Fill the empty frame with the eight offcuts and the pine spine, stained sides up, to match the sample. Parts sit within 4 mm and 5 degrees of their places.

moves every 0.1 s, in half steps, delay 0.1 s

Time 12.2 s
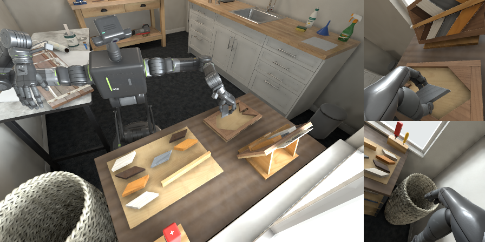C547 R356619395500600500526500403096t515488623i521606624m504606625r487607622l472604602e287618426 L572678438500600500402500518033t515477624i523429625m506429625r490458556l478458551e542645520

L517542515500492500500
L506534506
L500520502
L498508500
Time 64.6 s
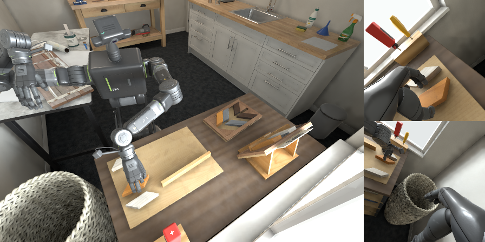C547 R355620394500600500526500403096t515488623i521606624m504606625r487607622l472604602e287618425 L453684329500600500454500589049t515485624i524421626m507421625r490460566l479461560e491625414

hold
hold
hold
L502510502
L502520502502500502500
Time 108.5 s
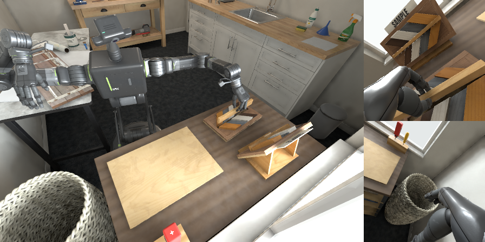C547 R356619395500600500526500403096t515488623i521606624m504606625r487607622l472604602e287618425 L587674439503600502439500579010t515469624i524444626m506443624r490457556l478458551e539643527

L498512500
hold
Lm500506498
hold
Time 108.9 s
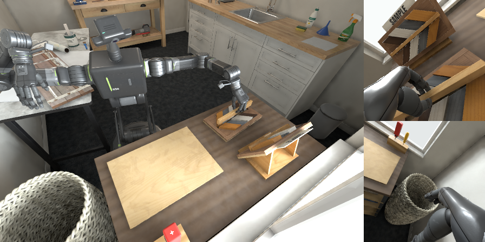C547 R356619395500600500526500403096t515488623i521606624m504606625r487607622l472604602e287619425 L588676440503600502439500579010t515468624i524444626m506443624r490457556l478458551e539643527

hold
L500498498502498500500
L500502498502494500500
L498506498502492500500
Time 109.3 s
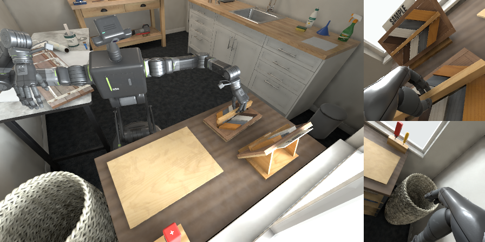C547 R356619395500600500526500403096t515488623i521606624m504606625r487607622l472604602e287619425 L588676439503600503438500579010t515468624i524444626m506442625r490457556l478458551e539643527

L498508498
L498510498
L498510500
L498510502
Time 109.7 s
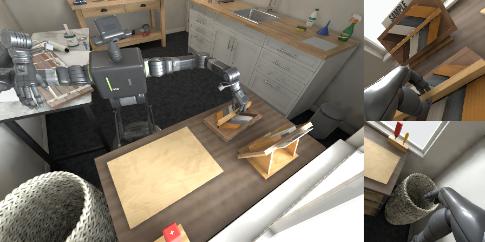C547 R356619395500600500526500403096t515488623i521606624m504606625r487607622l472604602e287619425 L588678439503600503436499577010t515468624i524444626m506442625r490457556l478458551e539643527

L498508500
L500508500
L500508500
L498510500
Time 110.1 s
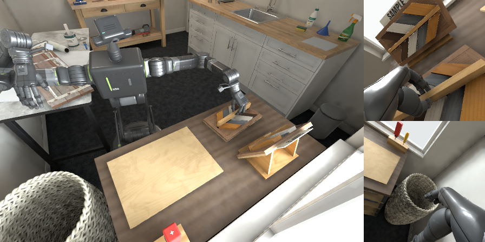C547 R356619395500600500526500403096t515488623i521606624m504606625r487607622l472604602e287619425 L588681439503600503436499577010t515468624i524444626m506442625r490457556l478458551e539643527

L498508500t504483495i497511496
L496506498
L496504498
L496506498
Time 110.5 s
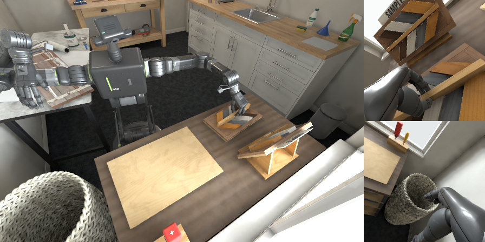C547 R356619395500600500526500403096t515488623i521606624m504606625r487607622l472604602e287619425 L587683439503600503436499577010t515468624i523444626m506442625r490457556l478458551e539643528

L498508500498500502500
L500510500498500504500
L500508500498500504500
hold
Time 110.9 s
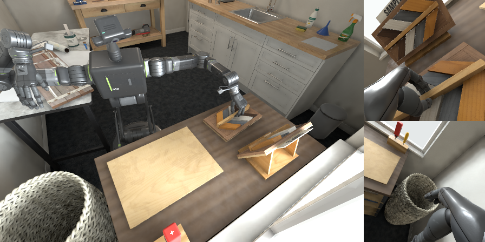C547 R356619395500600500526500403096t515488623i521606624m504606625r487607622l472604602e287619425 L587685439501600502436499577010t515468624i523444626m506442625r490457556l478458551e539643528

L498500500
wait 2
Lt503488496i499508497m500505498
L498498500t501497499i500502499m500501499
Lt500501500i500499500m500499500
L498494500t500501500i500498500m500498500
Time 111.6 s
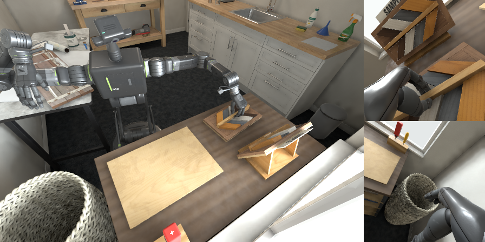C547 R356620395500600500526500403096t515488623i521606624m504606625r487607622l472604602e287619425 L587685439501600502436499577011t515469624i523443626m507442625r490457556l478458551e539643528

L500480500t500501500i499498500m500498500
L498462498t500502500i499498500m500497500
L496438500t500505500i500492500m500493500r500501502l500501501
L492420502498500500500t500510500i500486500m500488500r500501504e506502490
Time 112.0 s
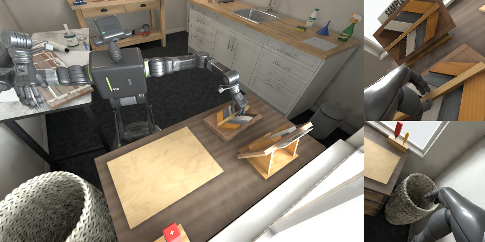C547 R356619395500600500526500403096t515488623i521606624m504606625r487607622l472604602e287619425 L587682439501600502436499577015t515471624i523441626m507440625r490457556l478458551e539643528

L482402505t500514500i501484499m500485500l501502505e504504490
L470394507498500502500t500512500i501487499m500487500r500501506l501501504e507502488
L457398510t500506500
L451406512r500501505l500500502
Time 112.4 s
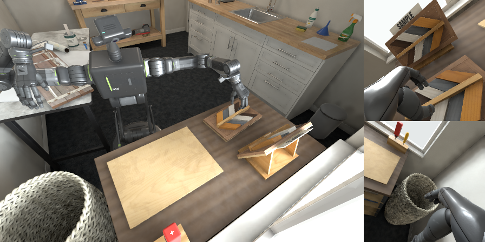C547 R356619395500600500526500403096t515488623i521606624m504606625r487607622l472604602e287618425 L584664440501600500436500577045t515484624i523424625m507424625r490459561l479460555e540643526

L455426510r500500502
L468446506r500500502l500500502
L484470503l500500502
L494488502
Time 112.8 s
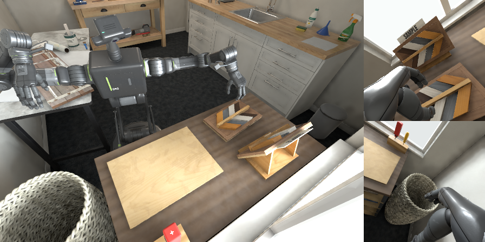C547 R356620395500600500526500403096t515488623i521606624m504606625r487607622l472604602e287618425 L576649442500600500436500577050t515486624i524421625m507421625r490459565l478460557e540642524

L498498500
Ll501500501
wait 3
L500500498
hold
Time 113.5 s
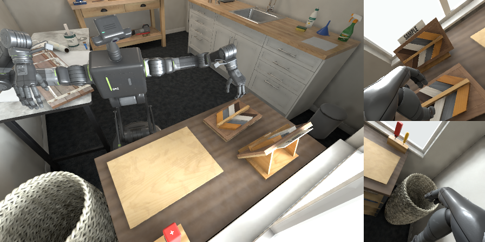C547 R356619395500600500526500403096t515488623i521606624m504606625r487607622l472604602e287618425 L575648442500600500436500577050t515486624i524421625m507421625r490459566l479461560e541641524

hold
hold
hold
hold
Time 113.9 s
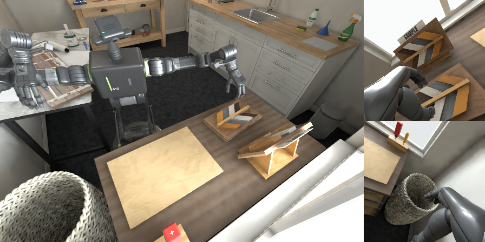C547 R356619395500600500526500403096t515488623i521606624m504606625r487607622l472604602e287618425 L575648442500600501436500577050t515486624i524421625m507421625r490459566l479461560e541641524

hold
hold
hold
hold
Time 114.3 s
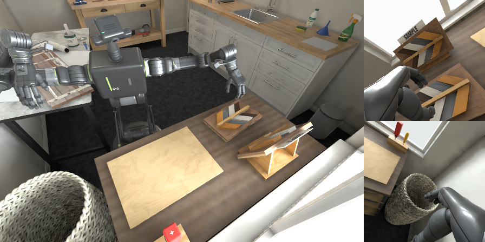C547 R356619395500600500526500403096t515488623i521606624m504606625r487607622l472604602e287618425 L575648442500600500436500577050t515486624i524421625m507421625r490459566l479461560e541641524

done
